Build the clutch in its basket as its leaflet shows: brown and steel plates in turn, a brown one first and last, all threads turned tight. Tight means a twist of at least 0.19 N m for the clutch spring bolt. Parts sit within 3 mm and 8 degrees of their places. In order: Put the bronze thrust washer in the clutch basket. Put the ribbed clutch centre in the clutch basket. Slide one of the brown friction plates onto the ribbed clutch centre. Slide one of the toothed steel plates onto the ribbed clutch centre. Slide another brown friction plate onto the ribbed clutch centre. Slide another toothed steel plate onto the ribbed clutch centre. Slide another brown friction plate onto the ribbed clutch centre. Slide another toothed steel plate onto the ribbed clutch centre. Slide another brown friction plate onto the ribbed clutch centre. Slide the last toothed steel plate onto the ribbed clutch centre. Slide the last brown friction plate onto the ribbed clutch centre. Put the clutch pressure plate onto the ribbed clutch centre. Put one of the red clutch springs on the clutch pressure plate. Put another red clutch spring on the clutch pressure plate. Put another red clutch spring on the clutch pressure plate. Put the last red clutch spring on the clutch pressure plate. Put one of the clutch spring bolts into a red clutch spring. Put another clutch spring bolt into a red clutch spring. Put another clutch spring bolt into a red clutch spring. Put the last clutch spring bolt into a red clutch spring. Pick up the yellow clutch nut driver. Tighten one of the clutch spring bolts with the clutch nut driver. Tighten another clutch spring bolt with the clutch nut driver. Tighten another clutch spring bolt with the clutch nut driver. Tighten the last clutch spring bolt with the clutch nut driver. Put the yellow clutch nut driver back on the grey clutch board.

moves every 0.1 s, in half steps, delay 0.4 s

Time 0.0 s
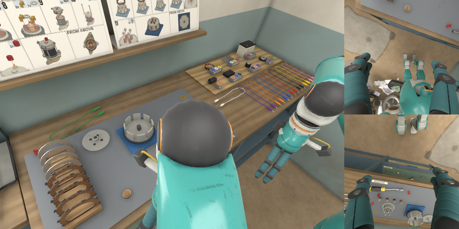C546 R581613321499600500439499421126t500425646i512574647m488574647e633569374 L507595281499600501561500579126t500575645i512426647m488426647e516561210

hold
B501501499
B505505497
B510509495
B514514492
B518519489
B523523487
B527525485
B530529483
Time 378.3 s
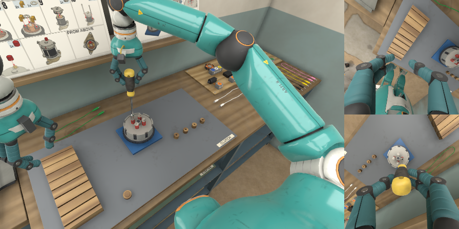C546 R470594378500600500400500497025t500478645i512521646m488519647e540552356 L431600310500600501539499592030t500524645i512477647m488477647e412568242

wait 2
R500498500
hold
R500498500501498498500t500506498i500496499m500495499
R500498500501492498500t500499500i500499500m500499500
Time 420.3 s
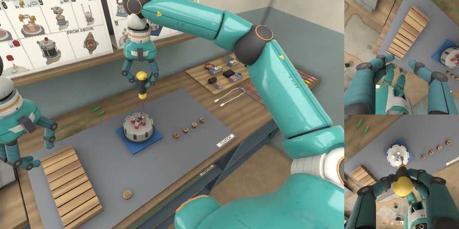C546 R480594375500600499600500506024t500479645i512521646m488519646e552550361 L431600310500600501539499592030t500524645i512477647m488477647e412567241

R501506503500590500500
R501506503501588498500
R501506503501588498500
R501506503500588500500
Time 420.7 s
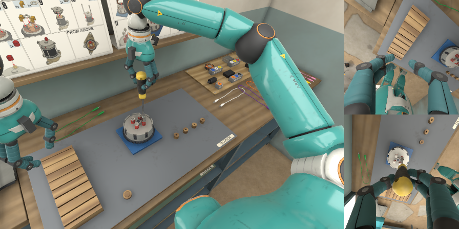C546 R480594376499600499583500443024t500479645i512520646m488518646e552548361 L431600310500600501539499592030t500524645i512477647m488477647e412567242

R501506503500588500500
R502506501500588500500
R502506501500588500500
R502506501501588498500
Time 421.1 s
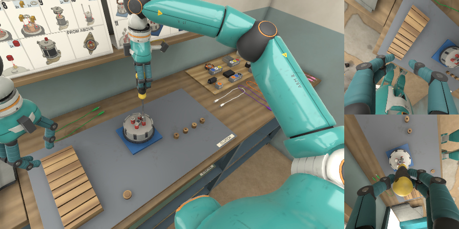C546 R480594376499600500530500405023t500479645i512520646m488518646e553547360 L431600310500600501539499592030t500524645i512477647m488477647e412567242

R502506501501590498500
R502506501500590500500
R502506501500588500500
R502508501500588500500
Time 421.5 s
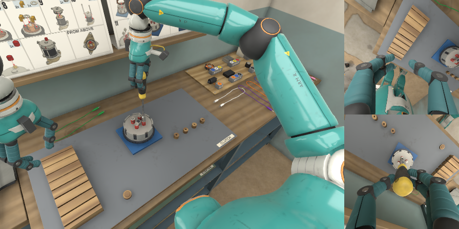C546 R480594376498600501465500406023t500479645i512520646m488518646e554545359 L431600310500600501539499592030t500524645i512477647m488477647e412567242

R503506499500582500500
R503506499501564498500
R500506500500542500500
R500506500500520500500
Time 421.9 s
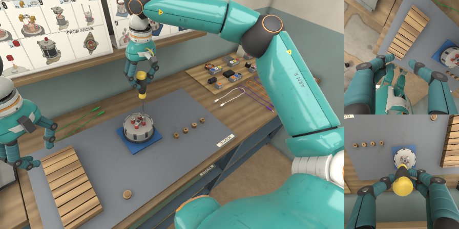C546 R481594376499600501415500448023t500479645i512520646m488518646e553543358 L431600310500600501539499592030t500524645i512477647m488477647e412567242

hold
hold
R500500500500500500500
hold
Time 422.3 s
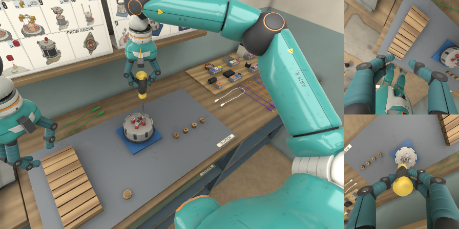C546 R481594376500600502401500487023t500479645i512520646m488518646e553541357 L431600310500600501539499592030t500524645i512477647m488477647e412567242

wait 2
R500502500500498500500i500491498m500491497
R499504502500494500500t500506498i500496499m500496499
R499506502498484499500t500499500i500500499m500500501
R499508502498464499500t500498500i500501500m500501500
R499506502498442499500t500497500i500503500m500503500
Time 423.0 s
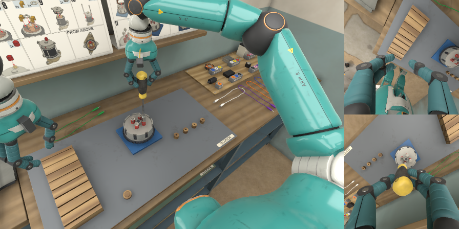C546 R481594376500600502401500488024t500479645i512520646m488519646e554541357 L431600310500600501539499592030t500524645i512477647m488477647e412567242

R501504503499414497500t500497500i500504500m500504499
R501502503499392497500t500493500i500508500m500509500
R500500500498384499500i500506500
R498500499498382499500t500496500i500503500
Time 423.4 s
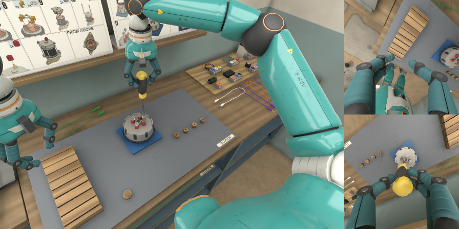C546 R481594376500600501403500475027t500477645i512522646m488520647e553542358 L431600310500600501539499592030t500524645i512477647m488477647e412567241

R500500500498382499500
R500500500498384499500
R500500500498382499500
R498500499498382499500
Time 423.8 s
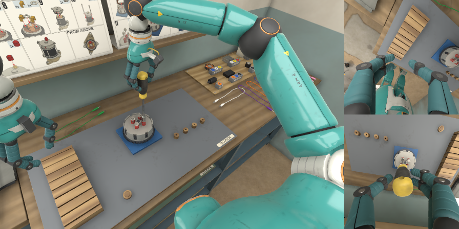C546 R481595376500600501446501416040t500471646i512528646m488527647e553545359 L431600310500600501539499592030t500524645i512477647m488477647e412567242

R498500499500382500500e499504502
R498500499500382500500
R501500498498382499500
R501502498498382499500
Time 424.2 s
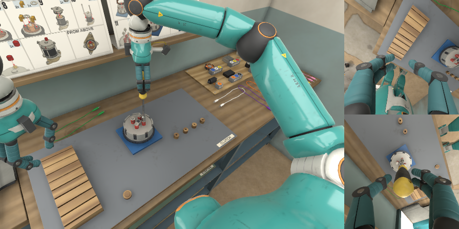C546 R481595376500600500530500405042t500470646i512529646m488529647e553548361 L431600310500600501539499592030t500524645i512477647m488477647e412567241

R499500497497382501500
R501500498498382499500
R501500498500382500500
R501500498499382502500
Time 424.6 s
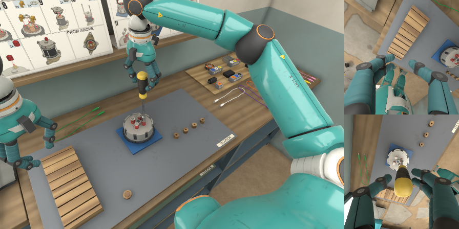C546 R481595376500600501593500463042t500470646i512529646m488529647e553550361 L431600310500600501539499592030t500524645i512477647m488477647e412567241

R500500500497384501500
R500500500498382499500
R501500498500382500500e502502501
R503500499500384500500
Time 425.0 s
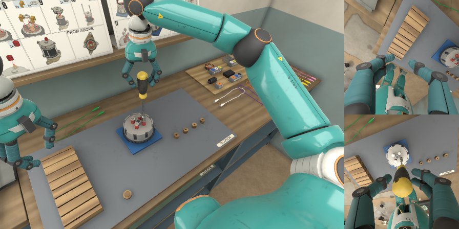C546 R481595376500600501587500548042t500470646i512529646m488529647e553552363 L431600310500600501539499592030t500524645i512477647m488477647e412567241

R502498501500382500500
R502500501498382499500
R502500501498382499500
R502500501498386499500
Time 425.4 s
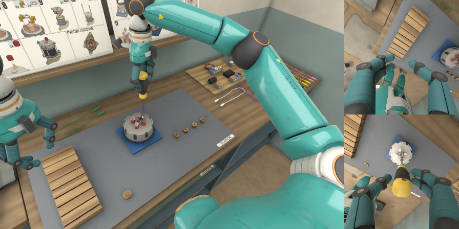C546 R481595375500600500519500598042t500470646i512529646m488529647e553554363 L431600310500600501539499592030t500524645i512477647m488477647e412567241

R500500500500408500500
R500500500499436502500
R500500500500466500500
hold
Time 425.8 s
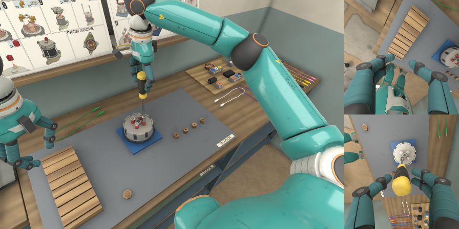C546 R481594376500600500437500577042t500470646i512529646m488529647e553556364 L431600310500600501539499592030t500524645i512477647m488477647e412567241

hold
hold
Rt500505500i500496500m500495500
R498500499499502502500
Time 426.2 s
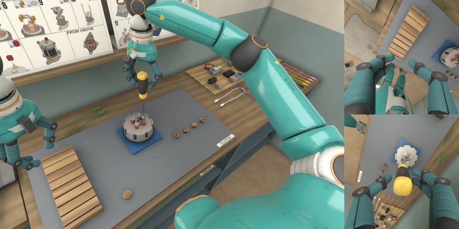C546 R482594376500600500407500537042t500470646i512529646m488529647e553557364 L431600310500600501539499592030t500524645i512477647m488477647e412567241

Rt500505500i500496500m500495500
R500500500500506500500t500505500i500496501m500495500
R500500500500518500500t500505500i500496500m500495500
R498500499500534500500t500505500i500495500m500495500
R498500499500564500500t500505500i500495500m500495500
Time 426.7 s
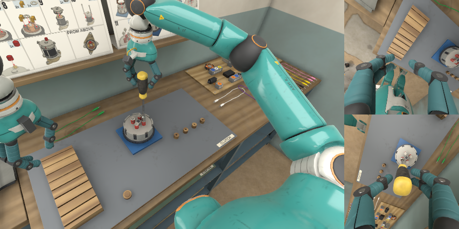C546 R481594376500600500407500537036t500473646i512526646m488526647e552557364 L431600310500600501539499592030t500524645i512477647m488477647e412567242

R499500497500592500500t500500499i500499500m500498500
R500500500501606498500t500508497i500495498m500494498e502488496
R500500500501606498500t500516494i500489496m500488496
R498500499502606501500t500522490i500484494m500483493
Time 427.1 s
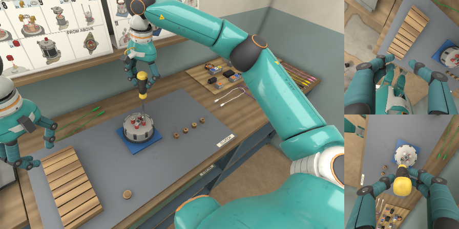C546 R481594376499600500413500549026t500478646i512522647m488521647e552557364 L431600310500600501539499592030t500524645i512477647m488477647e412567241

R498498499502606501500t500521491
R498498499500608500500t500521491i500484494
R498498499500608500500
R497498501502606501500
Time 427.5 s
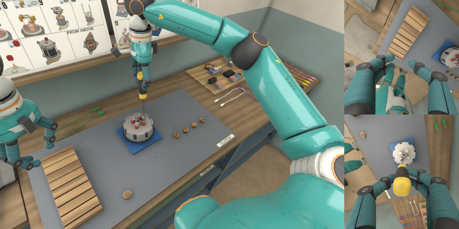C546 R481594375500600500469500595023t500480645i512521646m488519647e552555363 L431600310500600500539499592030t500524645i512477647m488477647e412568242

R499498502502606501500
R499498502500608500500e501486494
R499498502500608500500
R499498502501606498500
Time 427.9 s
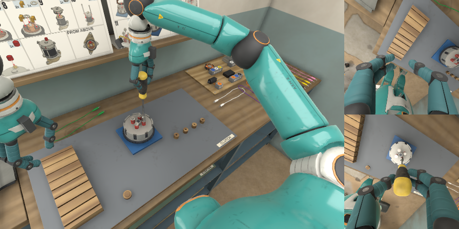C546 R481594375500600500546500589022t500481645i512521646m488519646e552554363 L431600310500600501539499592030t500524645i512477647m488477647e412567242

R500500500501604498500
R500498500502582501500
R501498503502560501500
R502498501500550500500
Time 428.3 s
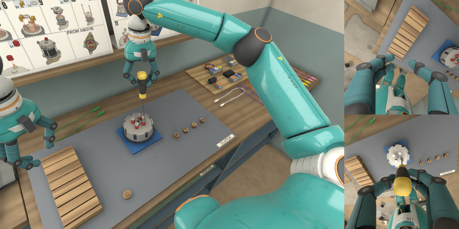C546 R480594376500600500596500529022t500481645i512521646m488519646e552551362 L431600310500600501539499592030t500524645i512477647m488477647e412567241

R500498500500548500500
R500498500500546500500
R500498500500546500500
R502498501500546500500
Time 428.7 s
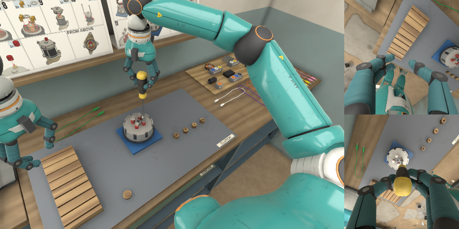C546 R480594376500600500594500467022t500481645i512521646m488519646e552550361 L431600310500600501539499592030t500524645i512477647m488477647e412567241

R502498501500546500500
R500498500502546501500
R500498500503546499500
R500498500501546498500
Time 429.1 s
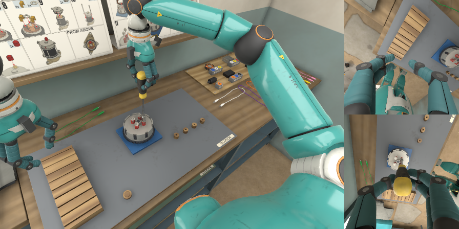C546 R480594376500600500577500436022t500481645i512521646m488519646e552550361 L431600310500600501539499592030t500524645i512477647m488477647e412567241

R500498500500546500500
R502498501500546500500e502490496
R502498501500546500500
R502498501500546500500
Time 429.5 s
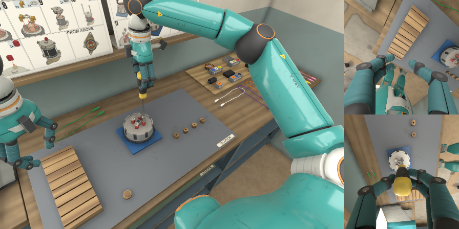C546 R481594376500600500551500414022t500481645i512521646m488519646e553549361 L431600310500600501539499592030t500524645i512477647m488477647e412567241

R500498500500546500500
R500498500502546501500
R501498498502546501500
R503498499500546500500
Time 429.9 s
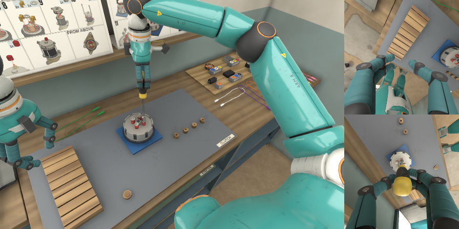C546 R481594376501600500518500402022t500481645i512521646m488519646e552547360 L431600310500600501539499592030t500524645i512477647m488477647e412567242

R502498501500546500500
R502496501500546500500
R501496498500546500500
R501496498501546498500
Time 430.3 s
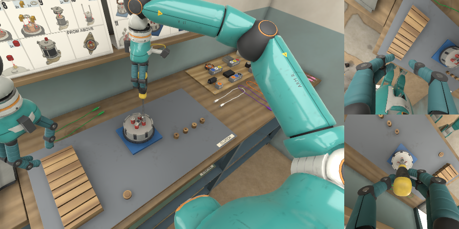C546 R481594376500600500483500401022t500481645i512521646m488519646e553546360 L431600310500600501539499592030t500524645i512477647m488477647e412567241

R500496500501546498500
R500496500500546500500
R503496499502544501500
R500500500500492500500
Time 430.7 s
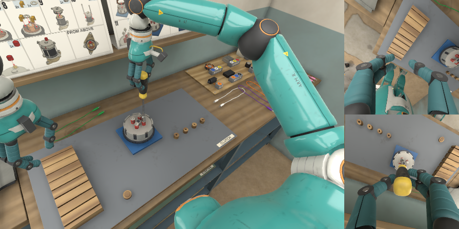C546 R481594376500600499451499413022t500481645i512521646m488519646e553545360 L431600310500600501539499592030t500524645i512477647m488477647e412567241

hold
hold
hold
hold
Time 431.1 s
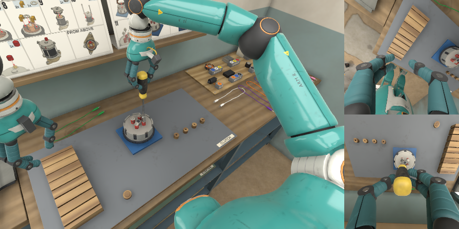C546 R481594376500600500425500434022t500481645i512520646m488519646e553544359 L431600310500600501539499592030t500524645i512477647m488477647e412567241

R500500500500496500500t500515494i500487496m500487495
R500500500500486500500t500505499i500496499m500495499
R500500500500472500500t500499500i500501500m500501500
R500500500500456500500t500498500i500502500m500502500
R498498499500426500500t500497500i500503500m500503500
